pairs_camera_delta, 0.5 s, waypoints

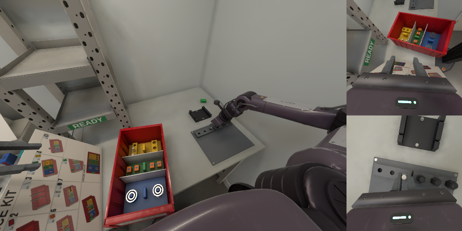R 253 59 758, -25 44 87, 77 -45 45, 13. L -388 113 324, 46 22 86, 46 77 -44, 50. Base. Head -24 45. Camera 645, 0 -70 -71

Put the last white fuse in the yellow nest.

R: position x=-65 y=-53 z=-80 rotation rx=+0.0 ry=+0.0 rz=+0.0 grip=-13 | L: position x=+0 y=+0 z=-1 rotation rx=+0.1 ry=+0.0 rz=+0.0 | base forward=+0 left=+0 turn_left=+0.0 | head pan=+0.1 tilt=+0.0
